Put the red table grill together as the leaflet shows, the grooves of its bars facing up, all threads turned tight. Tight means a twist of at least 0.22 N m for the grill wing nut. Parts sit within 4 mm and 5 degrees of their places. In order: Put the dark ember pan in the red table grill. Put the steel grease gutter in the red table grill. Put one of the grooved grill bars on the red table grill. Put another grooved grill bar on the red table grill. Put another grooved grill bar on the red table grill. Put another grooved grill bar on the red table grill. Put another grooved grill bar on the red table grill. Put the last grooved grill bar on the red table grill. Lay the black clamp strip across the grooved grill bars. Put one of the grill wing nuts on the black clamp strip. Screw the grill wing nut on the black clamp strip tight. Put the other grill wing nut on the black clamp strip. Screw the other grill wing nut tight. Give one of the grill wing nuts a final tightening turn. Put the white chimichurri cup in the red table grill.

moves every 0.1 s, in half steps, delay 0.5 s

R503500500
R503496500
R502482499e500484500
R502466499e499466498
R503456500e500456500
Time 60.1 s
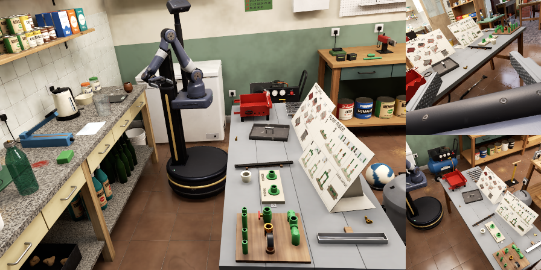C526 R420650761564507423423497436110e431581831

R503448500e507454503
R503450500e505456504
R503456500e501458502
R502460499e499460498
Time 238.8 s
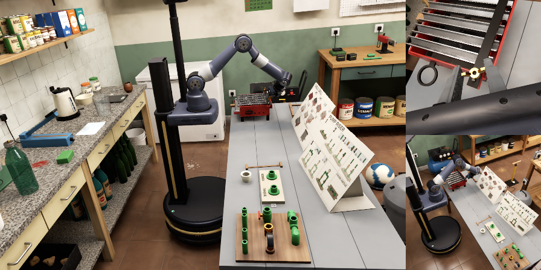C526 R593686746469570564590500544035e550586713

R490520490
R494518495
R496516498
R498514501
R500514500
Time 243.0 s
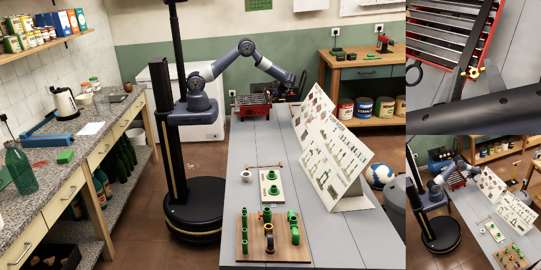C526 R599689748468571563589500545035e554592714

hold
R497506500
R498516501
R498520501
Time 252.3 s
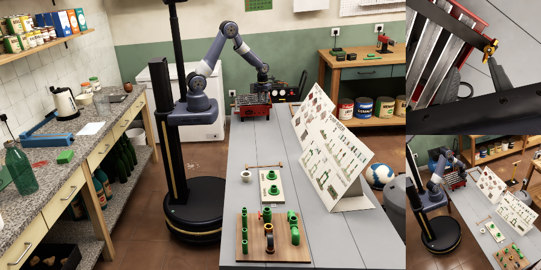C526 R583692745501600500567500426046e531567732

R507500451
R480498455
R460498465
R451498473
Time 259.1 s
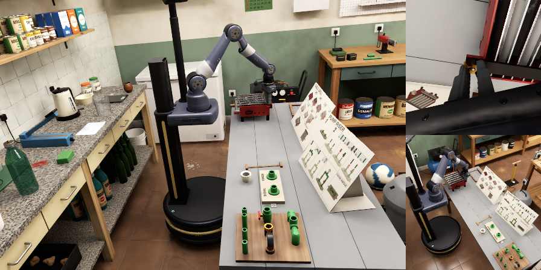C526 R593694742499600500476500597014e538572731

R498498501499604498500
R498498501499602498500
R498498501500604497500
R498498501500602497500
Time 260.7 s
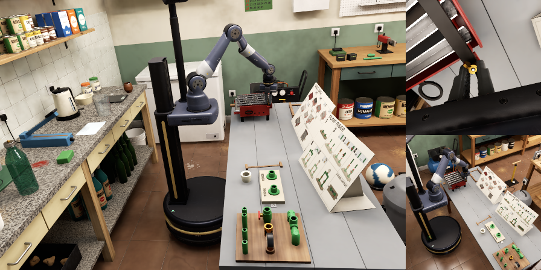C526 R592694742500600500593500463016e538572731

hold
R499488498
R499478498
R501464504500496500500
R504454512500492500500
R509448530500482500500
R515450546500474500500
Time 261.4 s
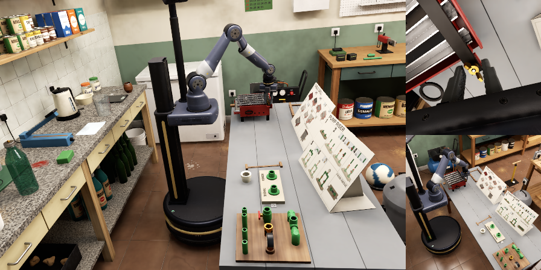C526 R593694742500600500593500463028e538572731

R519458558500468500500
R519466565500464500503
R517474569500462500500
R516480570500462500500
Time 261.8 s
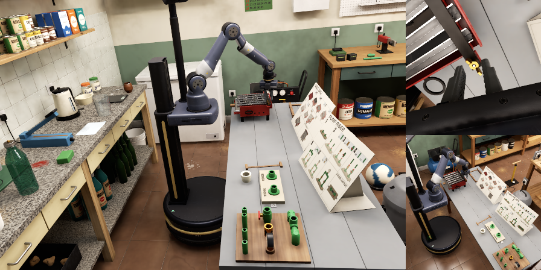C526 R593687744500600500594500466028e534569731

R513486570500464500500
R511492571502464499500
R510498572502464499500
R507502571500464500500
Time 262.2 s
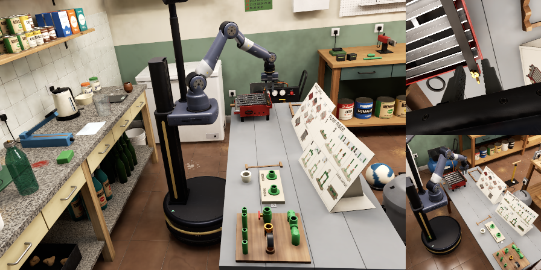C526 R597678756500600500599500488028e532569736

R504508574501464502500
R500514576503462500500
R499520577502462499500
R497524578500464500500
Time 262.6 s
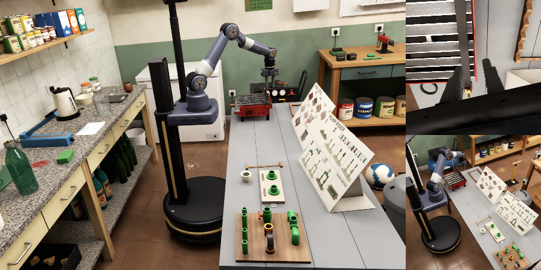C526 R600675772500600500599500517031e534573743

R494532578500464500500
R492538575502466499500
R490536561502472499500
R491530546502478499500
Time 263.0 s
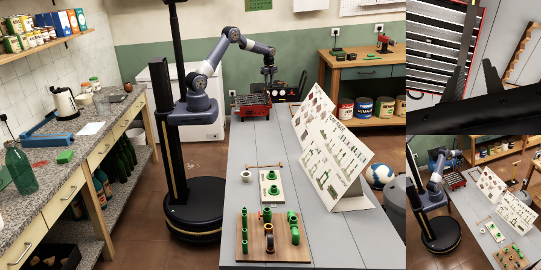C526 R602677788500600500590500543031e536579752

R495516523502488499500
hold
hold
R499498498500458500500
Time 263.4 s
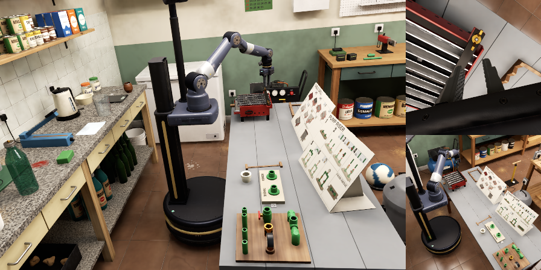C526 R601684806500600500575500566031e538589762

R499498498500416500500
R497498500501402502500
R497498500501402502500
R499498498500400500500
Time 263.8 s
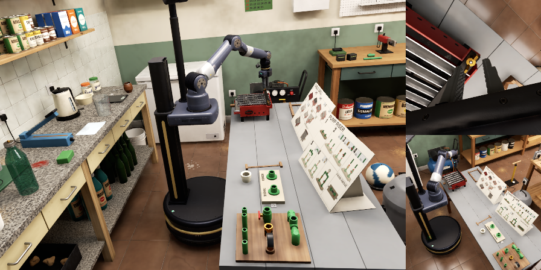C526 R600688812500600500568500573031e539593766

R498498497500402500500
R498498497500402500500
R498498497500400500500
R499498498500400500500
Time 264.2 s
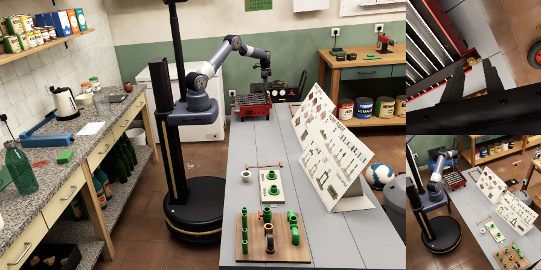C526 R600688812500600500525500597031e539593766

R499498498500408500500
R497498500500444500500
R497498500500480500500
hold
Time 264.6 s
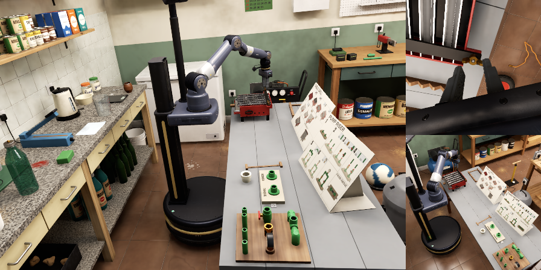C526 R600688812500600500453500588031e539593766

hold
R496510501500498500500
R494522502500494500500
R494528502
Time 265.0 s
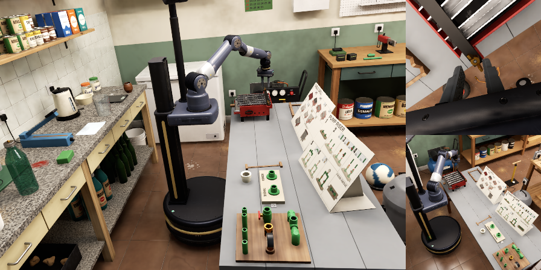C526 R600688812500600500410500544031e539593766

R496524501
R497514500
hold
hold
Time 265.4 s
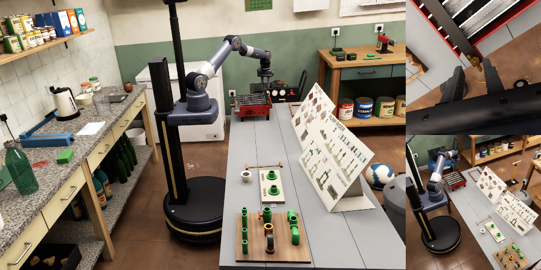C526 R600689812500600500409500542031e539594766

R499498498500500500469
hold
hold
hold
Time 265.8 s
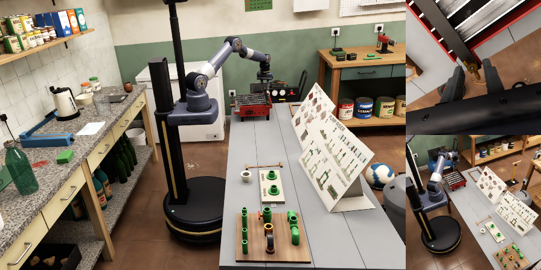C526 R599695813500600500409500540031e540596767

hold
hold
hold
hold
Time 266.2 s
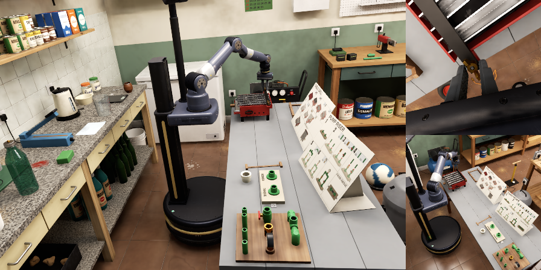C526 R599695813500600500409500540016e540597767

R497498500500542500500
R497498500500584500500
R497498500500600500500
R496498501502600499500
R496498501502604499500
R495498503502602499500
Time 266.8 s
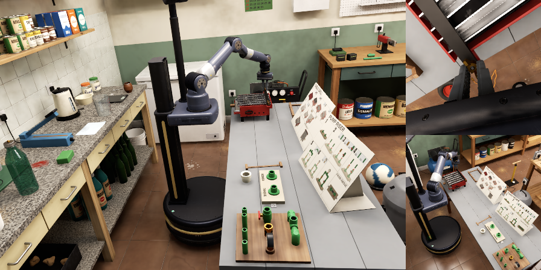C526 R599695813500600500410500543014e540597767

R493498505503604500500
R493498505503604500500
R495498506503604500500
R494498509502602499500
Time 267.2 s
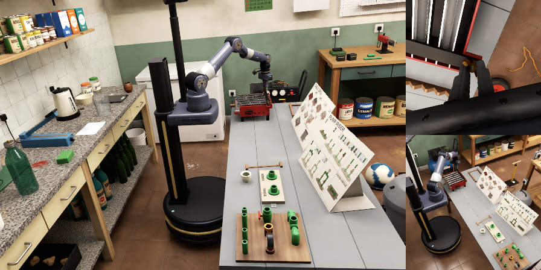C526 R600695812500600499462501592014e540597767

R494498509503604498500
R495498511503596498500
R500498510503564498500
hold
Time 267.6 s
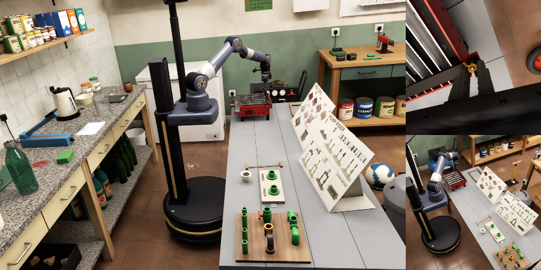C526 R600695812500600499535501594014e540597767

R500496510504508499500
hold
hold
R501496509503504498514
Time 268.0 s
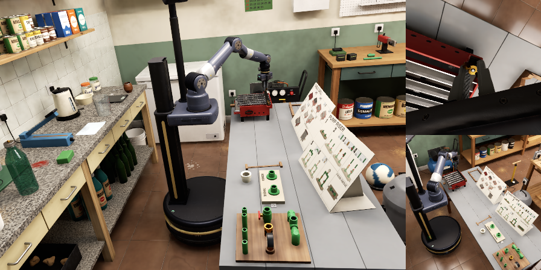C526 R599695812499600498587501550014e540597767

hold
hold
R497498502
hold
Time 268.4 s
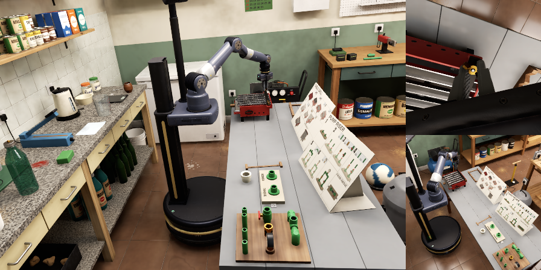C526 R599695812499600499589501546014e540597767

R499498498
hold
hold
hold
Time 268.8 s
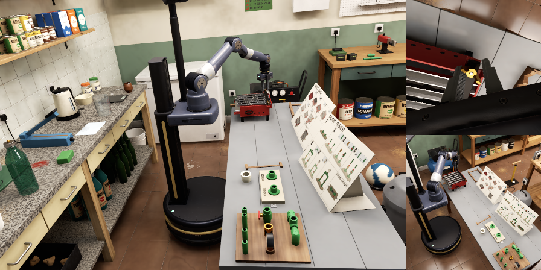C526 R599695813500600499589500545029e540597768

R499488498
R498478497
R493466490501502502500
R485462479503506500500
R470468458506514501500
R456478438508520504500
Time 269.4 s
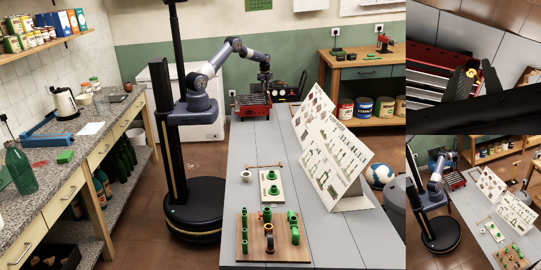C526 R600695813500600500590500544028e540596767

R449488421511526505500
R443494413511530505540
R440496410512532503540
R442496409511532502540
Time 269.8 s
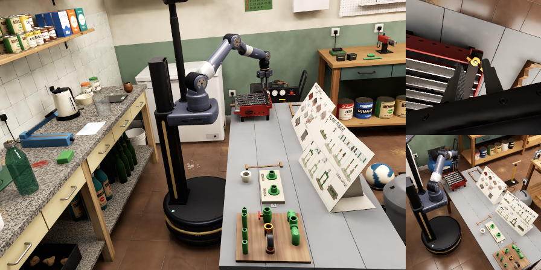C526 R597688810500600502591499541028e538591765

R445498406511532502500
R450500406511532502500
R453502403513532501500
R455504402513532501500
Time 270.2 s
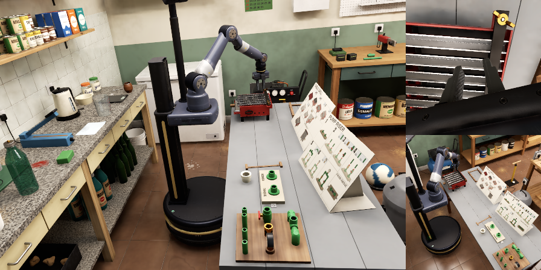C526 R586686793498599510598500522036e532576754

R459504401512532499500
R462504402513532498500
R463506401512532496500
R467508398510532497500
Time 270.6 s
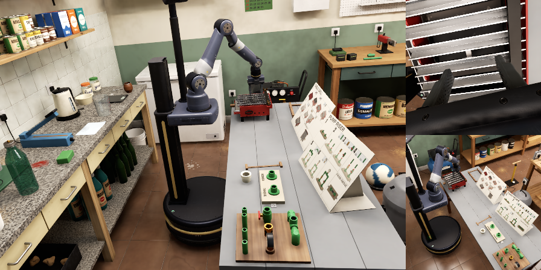C526 R575686773501598519600500497072e525565741

R469508399510532497500
R474508398509530496500
R476510397508530494500
R477510396508530494500
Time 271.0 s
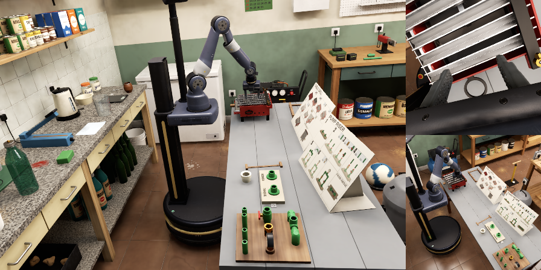C526 R567687752508595529596500473072e520559728

R478510397508528494500
R481510398510528493500
R484510396509528491500
R484512396507528493500
